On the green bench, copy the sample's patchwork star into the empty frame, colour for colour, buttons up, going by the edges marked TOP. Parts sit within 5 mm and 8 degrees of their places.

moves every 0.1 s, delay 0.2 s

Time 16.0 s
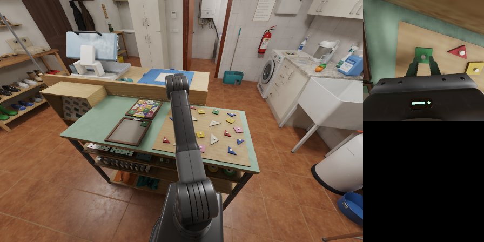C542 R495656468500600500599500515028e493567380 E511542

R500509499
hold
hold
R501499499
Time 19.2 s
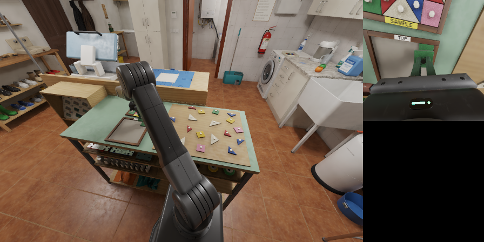C542 R423648420500600500600500502012e460544348 E511542

R456499468500502501500
R456499469
R456499469500502500500
R456502469500502500500
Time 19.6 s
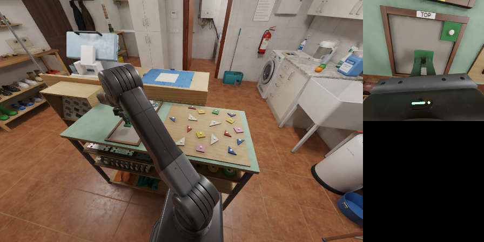C542 R403648406500600500600500499012e451544340 E511542

R459506471500502501500
R471513479
R485518488
R494512495
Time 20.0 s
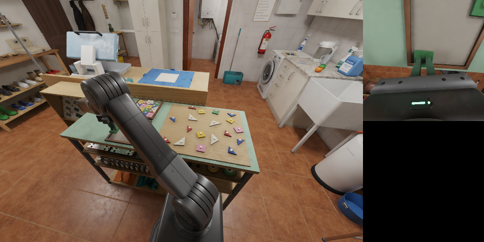C542 R388650396500600500600500497012e444547335 E511542

hold
hold
hold
R501504500
R501509500
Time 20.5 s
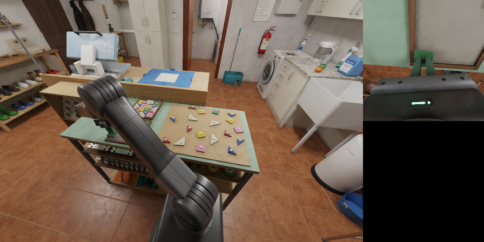C542 R385655394500600500600500497012e440550335 E511542

R501511500
R500510500
R499508498
R498505497
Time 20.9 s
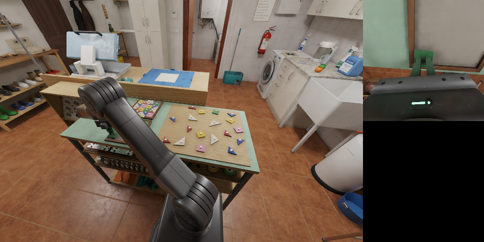C542 R385659394500600500600500497012e439552336 E511542

R499503498
hold
R501501500
hold
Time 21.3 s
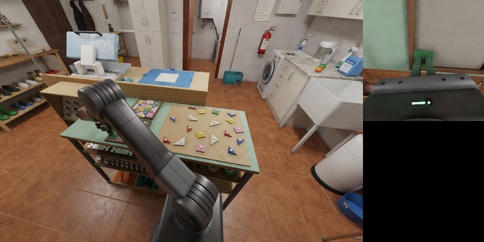C542 R384661393500600500600500497012e438553336 E511542

R501499499
hold
R501499499500500500516
hold
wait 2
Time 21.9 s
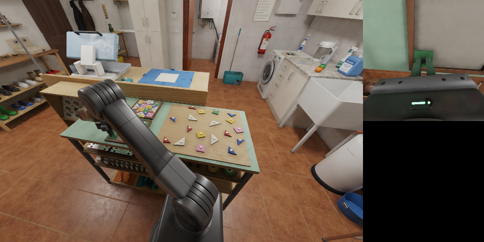C542 R384662393500600500600500497012e438553336 E511542

hold
hold
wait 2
R501486499
R505474498
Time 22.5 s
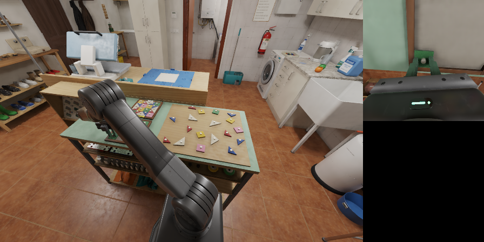C542 R384662393500600500600500497028e438553336 E511542

R520469496
R536472494
R547481492
R553492490
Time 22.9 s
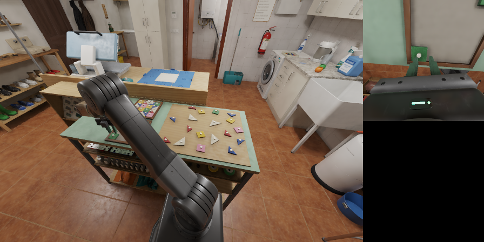C542 R390651392500600500600500497028e443547334 E511542

R554498490
R555499490
R555499490
R554499490
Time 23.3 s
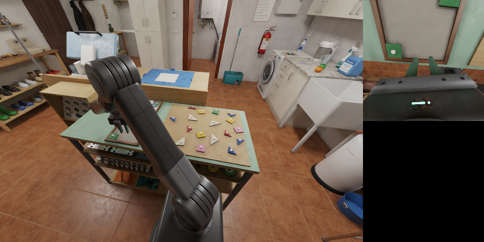C542 R412648389499600500600501497028e456534330 E511542

R554499491
R555499490
R555500490
R555500490
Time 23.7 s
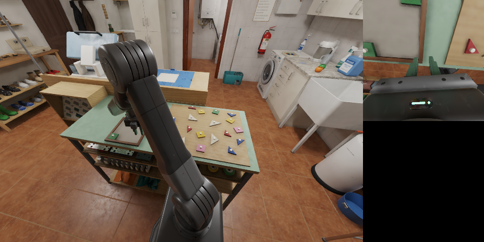C542 R439648384499600500600501497028e471524326 E511542

R554499490
R554499490
R555499490500499499500
R555499491
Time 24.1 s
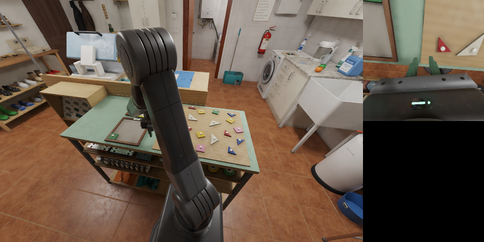C542 R460648380499600500600501497028e480520324 E511542

R554500491
R554500490
R555499490
R555499490
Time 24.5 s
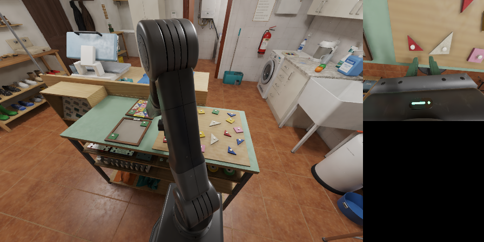C542 R484648376499600500600501498028e491516321 E511542

R555500491
R554500491
R554501491
R551504491
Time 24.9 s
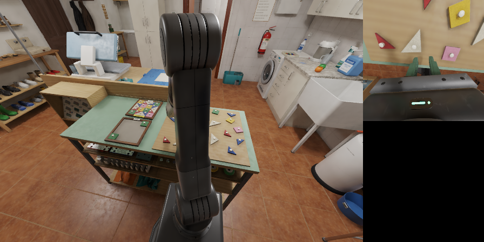C542 R507648372499600500600501498028e501514319 E511542

R539510493
R524514497
R511510499
hold
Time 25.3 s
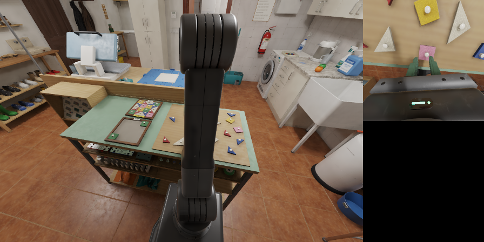C542 R527652368499600500600501498028e510515323 E511542

hold
R500500500
hold
R500504500
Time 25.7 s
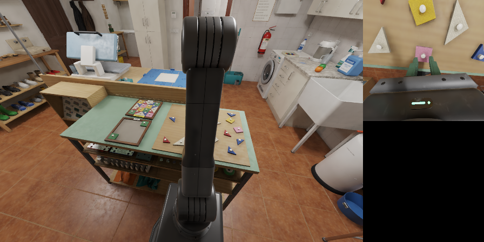C542 R528653368500600500600500498028e510515324 E511542

R500508499
R500512500
R499513500
R499512499
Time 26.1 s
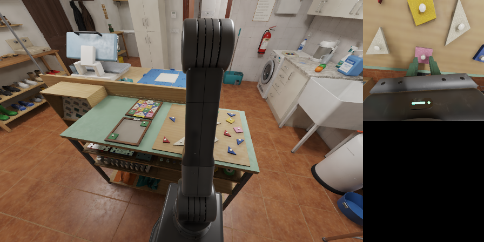C542 R528656368500600500600500498028e511516326 E511542

R500509499
R500505499
R500501499
hold
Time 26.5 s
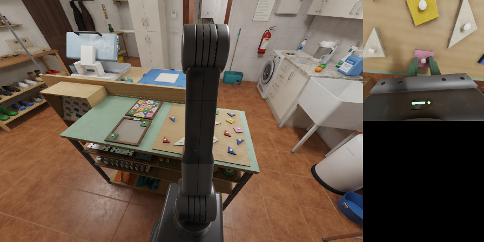C542 R528661368500600500600500498028e511519332 E511542

hold
R500500500500500500472
hold
hold
R500499499
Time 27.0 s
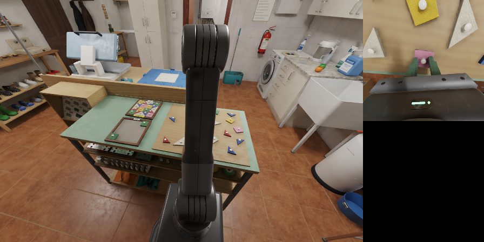C542 R528661369500600500600500498028e511519332 E511542

hold
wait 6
R499500500
hold
R500500499
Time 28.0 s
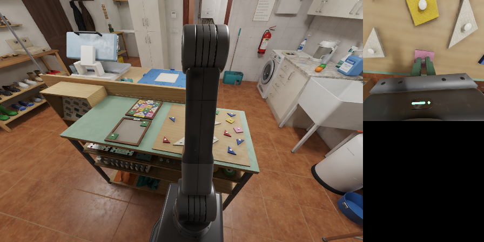C542 R528661369500600500600500498012e511519332 E511542

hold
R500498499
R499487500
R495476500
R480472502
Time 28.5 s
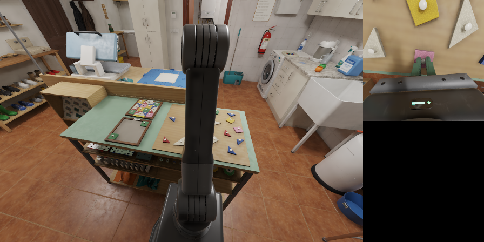C542 R528660369500600500600500497012e511519332 E511542

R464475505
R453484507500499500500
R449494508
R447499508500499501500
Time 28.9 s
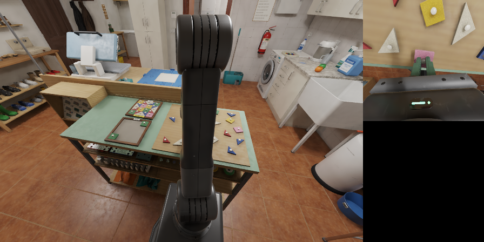C542 R519650370500600500600500497012e506514320 E511542

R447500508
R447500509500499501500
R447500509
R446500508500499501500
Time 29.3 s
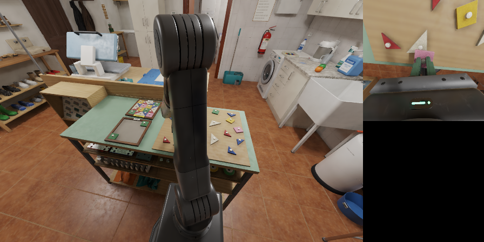C542 R496648374501600500600499499013e498514319 E511542

R446500508
R447500509500499501500
R447500509
R447500509500499501500
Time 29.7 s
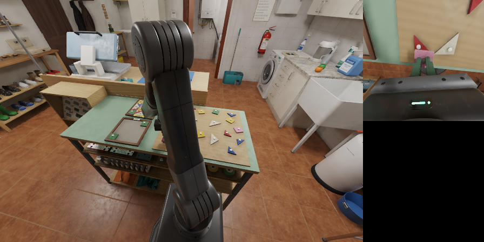C542 R470648378501600500600499500012e485518322 E511542

R447501508
R448500508500499501500
R448500508
R449503508500499501500
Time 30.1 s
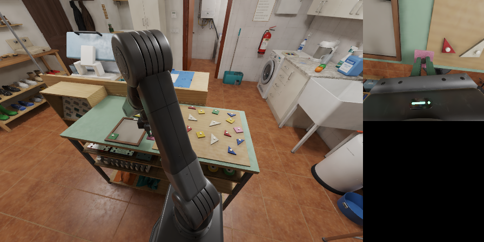C542 R449648382500600500600500501012e476521325 E511542

R452507508
R466514506
R482518503
R493512501
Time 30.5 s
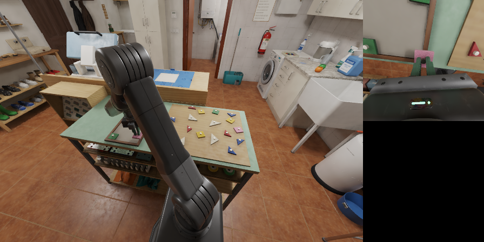C542 R425650386500600500600500503012e462530329 E511542

hold
hold
hold
hold
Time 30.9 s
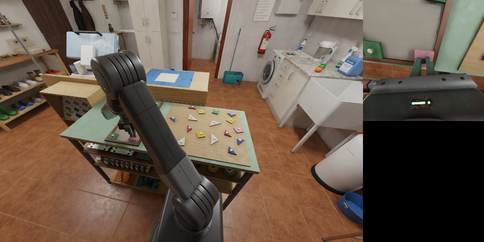C542 R422655386500600500600500503012e460532331 E511542

R501500499
R501502499
R502507499
R502510499
R501511500
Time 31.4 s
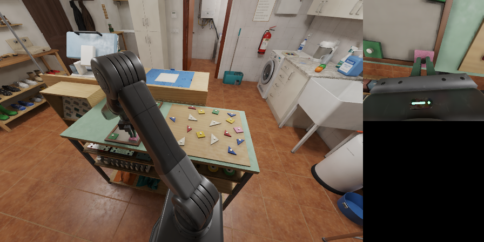C542 R422656386500600500600500503012e459532331 E511542

R501509499
R502506498
R503504497
R502503498
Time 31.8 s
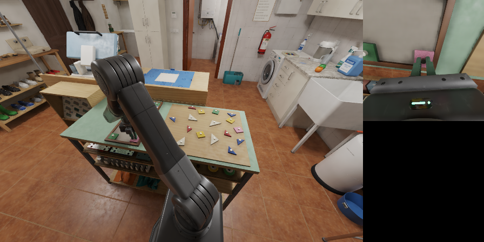C542 R422661386500600500600500503012e457535333 E511542

R502502498500499499500
hold
hold
R502501499500500500516
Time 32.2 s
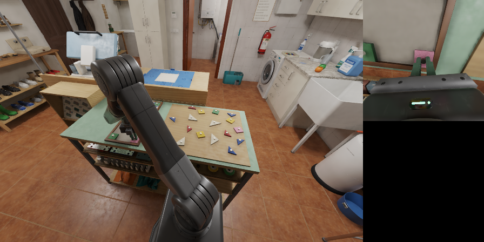C542 R423662386500600500600500503012e457535333 E511542

hold
hold
hold
hold
R501499499
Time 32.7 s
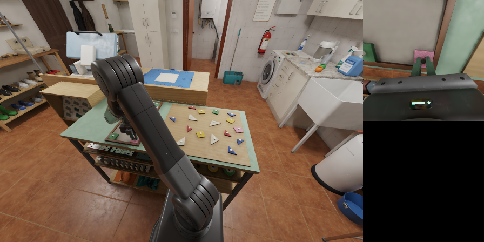C542 R423662386500600500600500503020e457535333 E511542

hold
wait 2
R501488500
R504475502
R515469508
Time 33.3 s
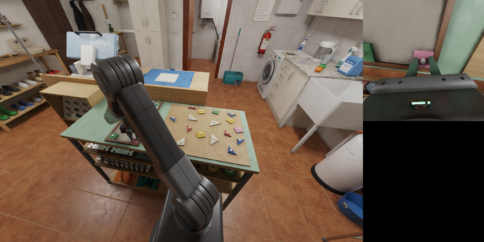C542 R423661386500600500600500503028e458534332 E511542

R526470515
R536480522
R542491526500499500500
R545498528
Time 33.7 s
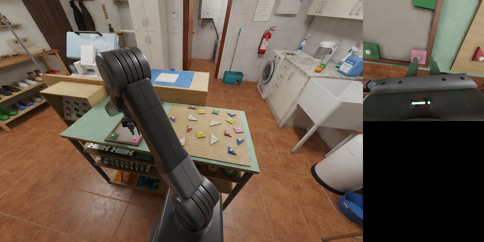C542 R431649391500600500600500503028e467528332 E511542

R545499528
R545499527
R545499527
R545500527
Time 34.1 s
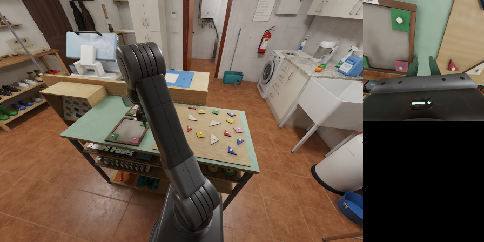C542 R450648403499600500600501504028e476528338 E511542

R544500527
R544499527
R545499526500499499500
R545499526
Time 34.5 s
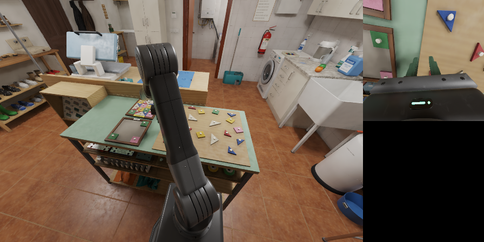C542 R469648415499600500600501504028e484531346 E511542

R544498527
R544499527
R544499527
R545499527
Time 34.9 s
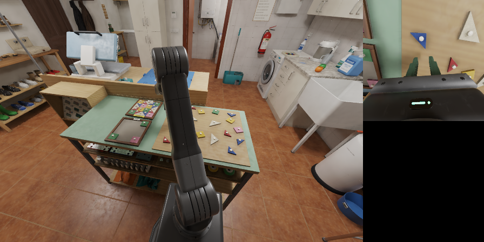C542 R486648426500600499600500505028e491534352 E511542

R545499527501499500500
R544500527
R544499527
R544499527
